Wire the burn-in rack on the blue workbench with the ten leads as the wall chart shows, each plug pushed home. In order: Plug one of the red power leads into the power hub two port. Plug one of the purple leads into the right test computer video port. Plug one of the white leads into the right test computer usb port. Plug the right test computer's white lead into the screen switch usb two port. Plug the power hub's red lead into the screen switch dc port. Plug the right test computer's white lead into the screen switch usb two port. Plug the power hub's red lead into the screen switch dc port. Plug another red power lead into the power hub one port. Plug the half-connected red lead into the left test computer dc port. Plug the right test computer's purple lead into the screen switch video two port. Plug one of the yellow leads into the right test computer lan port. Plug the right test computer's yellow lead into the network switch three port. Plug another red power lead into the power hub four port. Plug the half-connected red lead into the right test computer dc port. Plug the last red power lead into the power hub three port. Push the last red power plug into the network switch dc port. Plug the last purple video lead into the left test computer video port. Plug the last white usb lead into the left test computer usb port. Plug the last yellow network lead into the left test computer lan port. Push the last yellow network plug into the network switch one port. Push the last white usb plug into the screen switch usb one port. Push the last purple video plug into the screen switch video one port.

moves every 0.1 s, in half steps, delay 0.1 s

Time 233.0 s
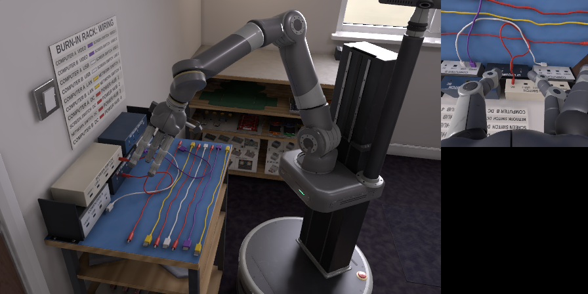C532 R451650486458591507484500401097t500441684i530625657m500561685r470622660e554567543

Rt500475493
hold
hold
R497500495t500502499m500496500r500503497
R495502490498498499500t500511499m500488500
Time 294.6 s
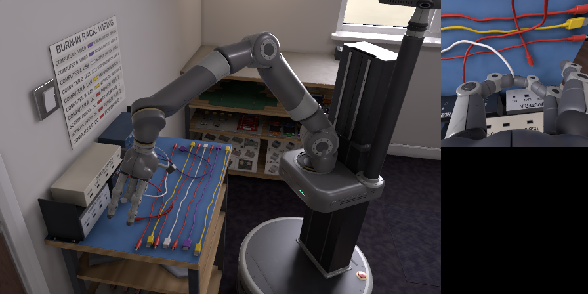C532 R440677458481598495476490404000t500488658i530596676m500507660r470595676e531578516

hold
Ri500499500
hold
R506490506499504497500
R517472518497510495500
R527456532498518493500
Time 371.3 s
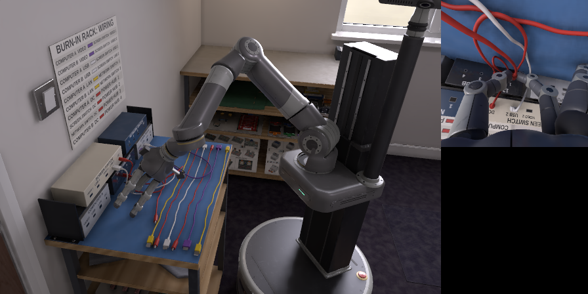C532 R432680481431572511496512401004t500485675i530619662m500512677r470626655e523593554

hold
R497506508502502501500
R496506507497502501500
R496504507495502503500
R496502505495502503500
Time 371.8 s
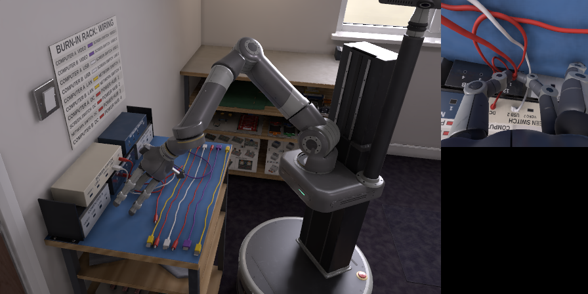C532 R432680481431572508496507400004t500485675i530611668m500512677r470626655e524595557

Ri500513489
R499502502502500501500i500514489
Ri500514488
Ri500510491
Ri500504497
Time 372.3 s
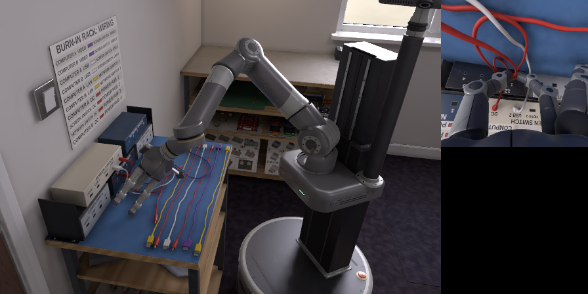C532 R432680482431572508496507400004t500485675i530620661m500512677r470626655e524595557

Ri500502498
hold
R496502499500502500500
R488504498501506503500
R479504499501508504500
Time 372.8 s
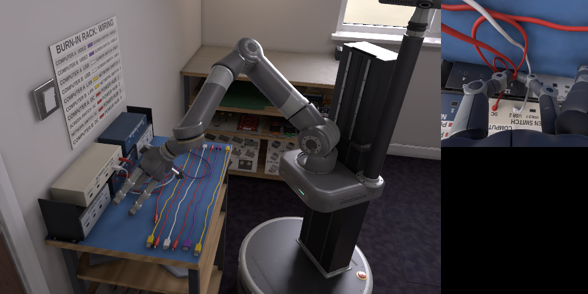C532 R431681481430571510493507400004t500485675i530622659m500512677r470626655e523595555

R478502501
R482502503499502502500e490512499
R482504504e491514501
R482504504e492510499
R482502503e492508499
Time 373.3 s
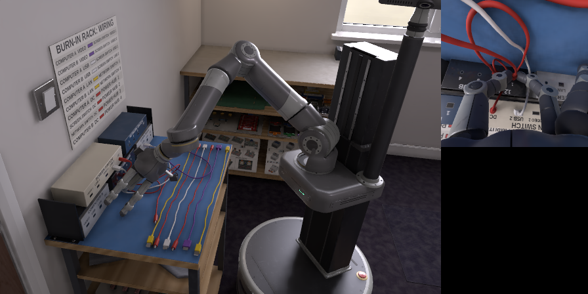C532 R426681482429570511491507401004t500485675i530622659m500512677r470626655e520597554

R478504503
R473506504
R473504504
R478504503
hold
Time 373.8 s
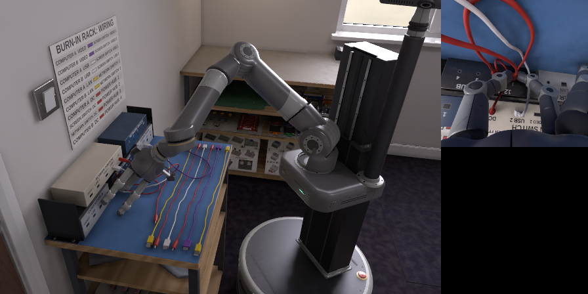C532 R424681482430570512490507401004t500485674i530622659m500513677r470626655e519598554

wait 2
R487504502
R494502500
R500502500
R504500499
R504500499
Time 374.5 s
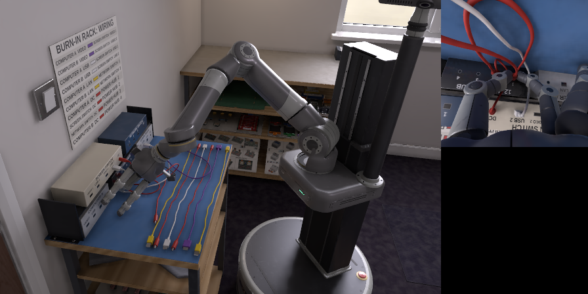C532 R425681482429570512490507401004t500485674i530622659m500513677r470626655e520597554

hold
hold
Rt500493501i500503498m500494497r500498501
Rt500492502m500508502
Rt500492502m500510502
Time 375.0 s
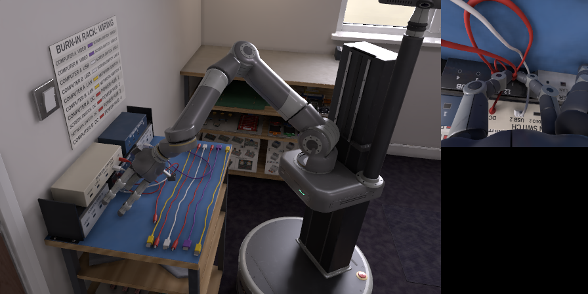C532 R425681482429570511491507401009t500481675i530624657m500513677r470624657e520597554

Rt500494501m500510501
R504494499m500507501
R516480497
R533466496t500498501m500501501
R553454492t500500501m500497500e534468507
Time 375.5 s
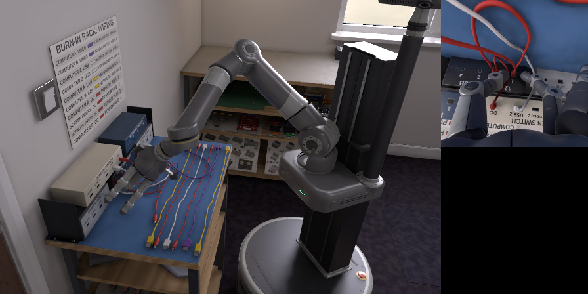C532 R429677482429570511491507401025t500476676i530625657m500524679r470624657e523593554

R564446490498502493500t500503500m500495499e540466507
R567440489496506480500e540466507
R561436489491508470500t500503499e530476506
R547442492487510462500e515488505
R534452494487508462500e504496499
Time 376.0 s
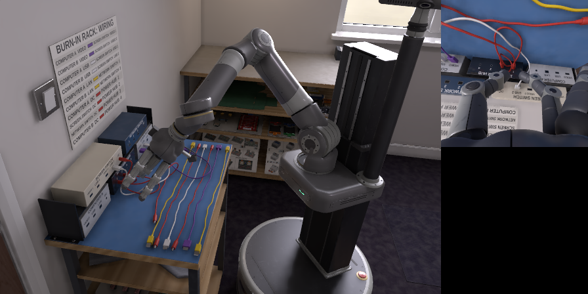C532 R446661479445583510487503401017t500479676i530625657m500519678r470624656e532586557

R523464493491506470500e497500497
R515478494494504481500
R505490497
R502498501
hold
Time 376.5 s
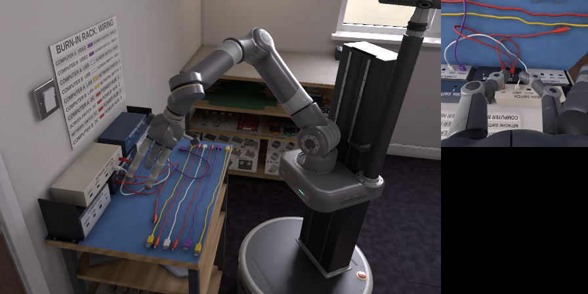C532 R450656478458590506484500401017t500479676i530625657m500519678r470624656e532586557

hold
Rt500498501m500502501
Rt500482506m500518505
Rt500456507m500543506
Rt500438501m500560501
Rt500444494m500553495
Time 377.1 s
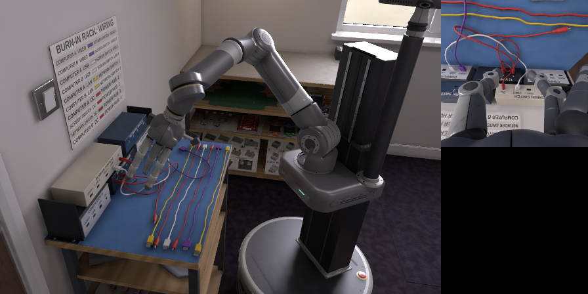C532 R450656478458590507484500401114t500432683i530625657m500569684r470624656e532586556

hold
Rt500482494
Rm500504498
Rt500497499
R499500497501498498500t500507500m500493500
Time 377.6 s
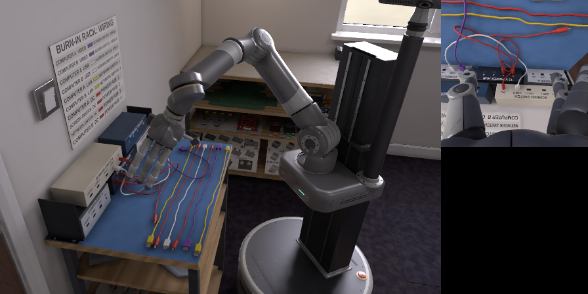C532 R450656478458590507484500401153t500407676i530625657m500590678r470624656e532586556

R500500494499492497500t500512500m500489500
R502502488499484496500t500511499m500489499
R503502484497478495500t500509499m500490499
R503502480498474493500t500507499m500489499
R503502478499470491500t500507500m500488500
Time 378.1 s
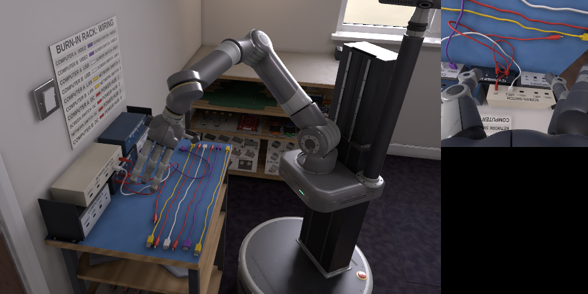C532 R450656474462592499501499400127t500422676i530625657m500573678r470624656e530589558

R503504472497466491500t500507500m500488500
R503504472497464491500t500507500m500487500e475528504
R503502472499464489500t500508500m500488500e475526500
R503504472501464490500t500508499m500488500e475522492
R503506472501464490500t500509500m500488498
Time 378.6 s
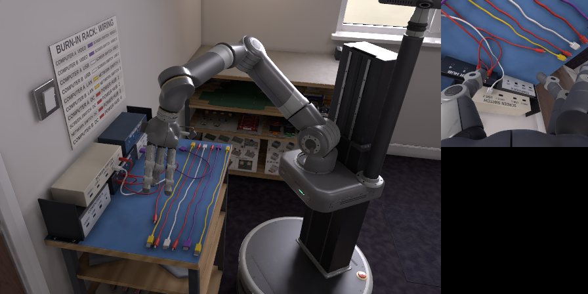C532 R452657466473596487534497406098t500433676i530625657m500554678r470624656e524595558

R502508473501464490500t500509500m500488493
R503508472501466490500t500510500m500488488
R503510472503466491500t500510500m500487485
R503510472505464491500t500510500m500489489
R502510469504464493500t500509498m500490494e472518470
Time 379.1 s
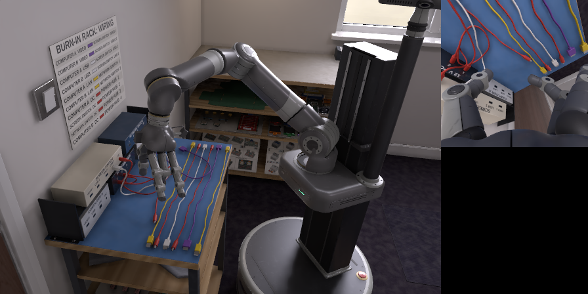C532 R453660458488598483564495423064t500446676i530625657m500533662r470624656e517599551

R502512469504466493500t500511491m500491498
R503516472505466491500t500512487
R504516470505464491500t500512484m500495500
R504516470506464494500t500511489m500495500
R503518472508464494500t500509494
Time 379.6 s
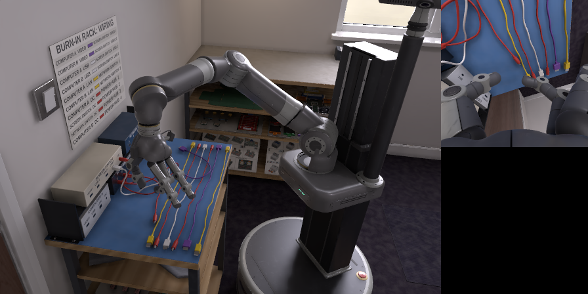C532 R454665449502599487588492453033t500466658i530625657m500522660r470624656e511602540

R504518470508464494500t500507498
R502518469508466494500t500506500e483516448
R504516470508466496500t500506501
R503520472508466496500t500506501
R504524474507470498500
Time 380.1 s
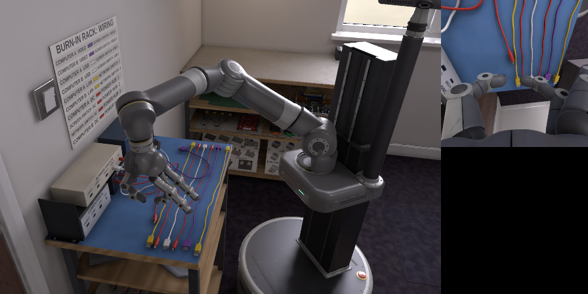C532 R455669442509599495598490481023t500474658i530625657m500520660r470624656e507605525

R503530480507478498500t500500499m500498500
R501532490t500503498i500497503m500492497r500499502
R501530498500498500500t500500499i500499500m500499500r500500501
R499524502t500504499i500498502m500495498r500496504
R500514500t500501501i500502498m500504502r500499500
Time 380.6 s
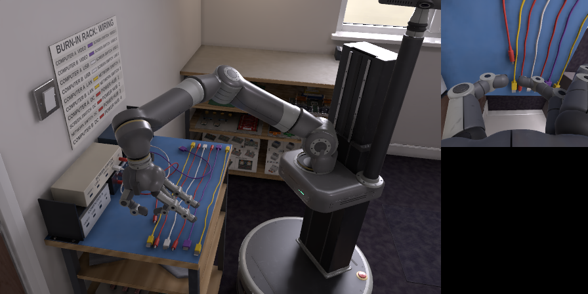C532 R455677439511599499599489491017t500477657i530621660m500516659r470624658e505609521

Rr500501499
Ri500503497
Ri500503497
hold
hold
R500504519t500502500i500502498m500498499e498504518
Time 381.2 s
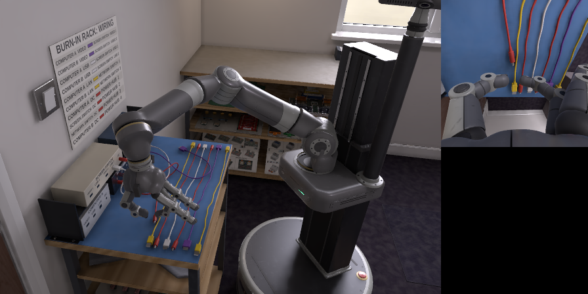C532 R456678439510599499599489491019t500477658i530622659m500520660r470625657e505609521

R498510539500498500500t500505498i500500499m500493497r500496503e499504535
R494512551t500502500i500502498m500497499r500499501e503500543
R496512551t500505498i500501499m500493497r500495504e504498544
R498512552t500500501i500503497m500502502r500502498e506500544
R497512554500498500500i500505496e507500542
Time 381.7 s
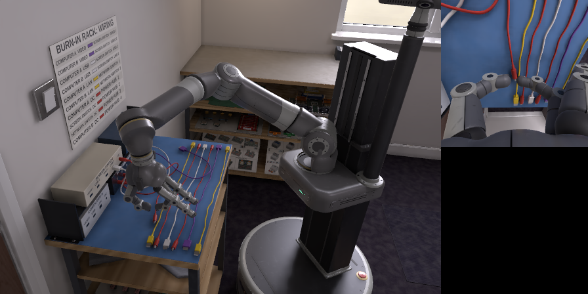C532 R455681452510599499599490492009t500482657i530619662m500514658r470621660e506609533

R498512552e508500540
R496512551e508500539
R496518549500498500500i500505496e507502536
R497522541e504506531
R498524525i500502498e499510516
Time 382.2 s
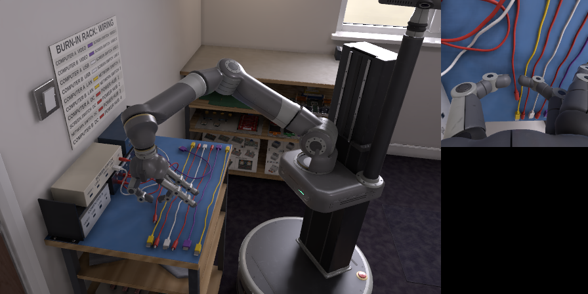C532 R454686465510599499599490494013t500481658i530624658m500517660r470625657e508610544

R499524508e494510504
R499516502e496508501
R500506500
hold
hold
Rt500504501m500495500
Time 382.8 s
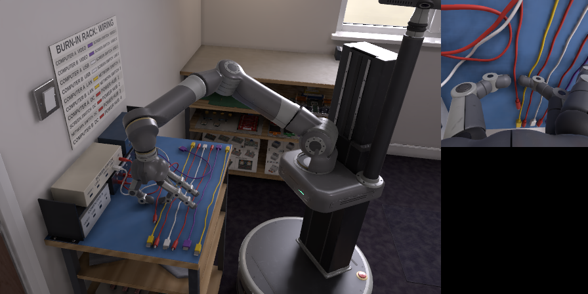C532 R453689467510600499599490494013t500481657i530625657m500517660r470625657e507611545

R502504501501500498500
Rm500495500
Rt500503501m500495500
Rt500503501m500495500
Rt500503501m500495500
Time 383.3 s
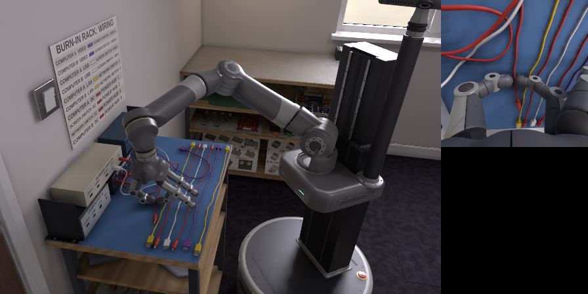C532 R453689467510600499599490494001t500485657i530625657m500510660r470625657e507611545

Rt500504501m500495500
Rm500494500
Rt500504500
Rt500502500m500498499
Rt500502498i500499501m500495496r500499501
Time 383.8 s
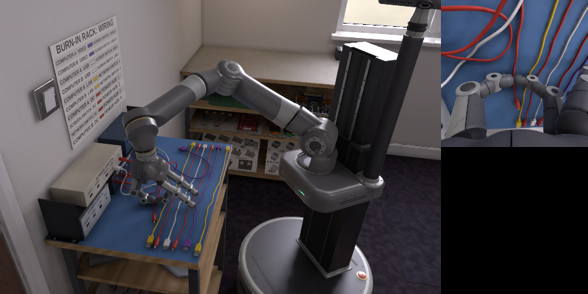C532 R453688467510600499599490494000t500487658i530625657m500507662r470625657e507611545

Rt500504498i500494505m500492495r500495504
Rt500506497i500493506m500489494r500493506
Ri500493506r500492506
Ri500492506m500490494r500492506
Ri500492506r500492506
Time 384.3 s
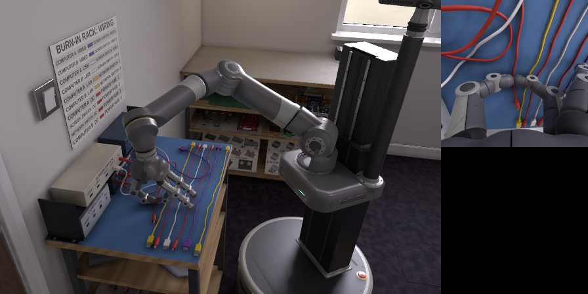C532 R453689467510600499599490494000t500487658i530616664m500506661r470616664e507611545

Ri500492506r500492505
Ri500492505r500492505
Ri500492505r500492505
R503496499r500492505
R503478499i500494503r500492505
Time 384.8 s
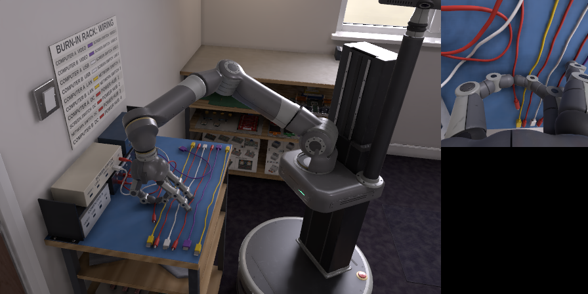C532 R454688467510599499599490494000t500487658i530605672m500506661r470606671e507611545

R500458500r500492504
R500444500i500496502r500492504
R500448500i500496502e509478490
R500460500i500496502e506486494
R500476500
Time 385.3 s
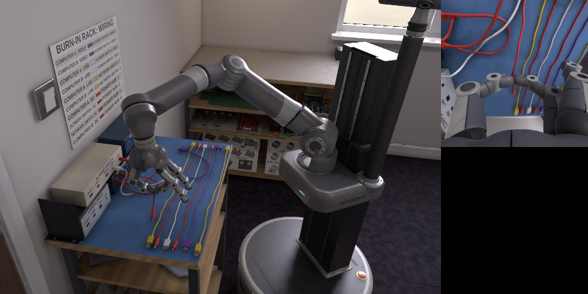C532 R454676467510599499599490494000t500487658i530598675m500507661r470595676e510605543

Ri500498501
Ri500498500
hold
Ri500499500
hold
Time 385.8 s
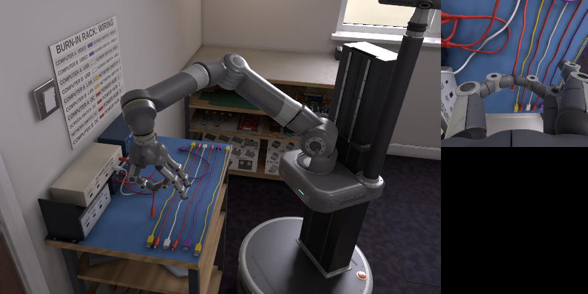C532 R454675467511599499599489494000t500487658i530595676m500507661r470595676e510604542

hold
R500476500
R501452498
R506434496
R511428491e516468482
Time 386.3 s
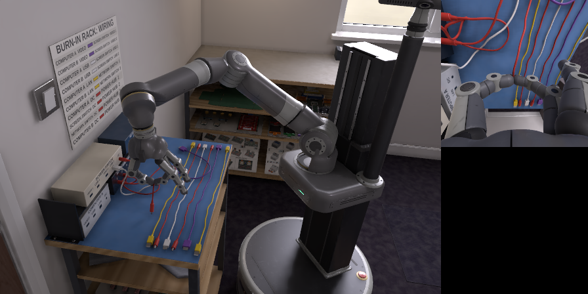C532 R454666466510599499599490493000t500487658i530595676m500507662r470595676e513600540

R526428473e515470475
R535436453501502498500e512474464
R520460429501504498500e497490440
R499484409501506498500e479510417
R487500401501508498500e475522405
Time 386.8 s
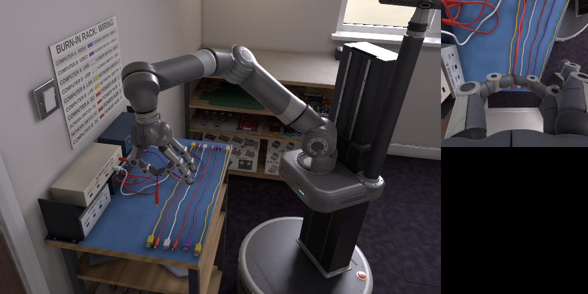C532 R459652451512599499599488491000t500487658i530595676m500507662r470595676e513596527

R485502400501508498500e479528398
R482502401501506498500e485532394
R481510405498506499500e488536395
R474532426e490542417
R468554451500502500500e488550441
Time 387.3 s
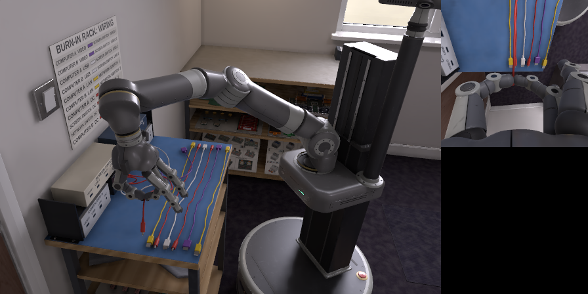C532 R454655425514599498598486485000t500487658i530595676m500507662r470595676e509606498

R471568473500502500500
R480574489
R491570497
R496566501
R497566501
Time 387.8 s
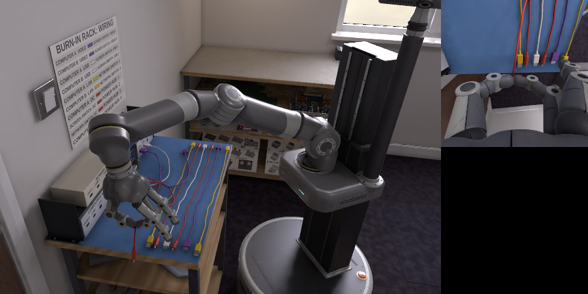C532 R449674421514599499598486484000t500487658i530595676m500507662r470595676e505615496

R498564506e482528528
R503548516e484520537
R506530527
R504518533
R505512529
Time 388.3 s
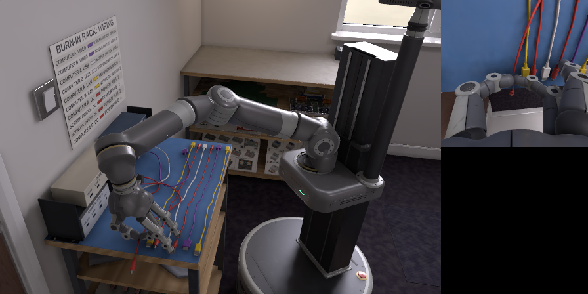C532 R450686427513599498598486484000t500487658i530595676m500507662r470595676e501619506

R503506518
hold
hold
hold
hold
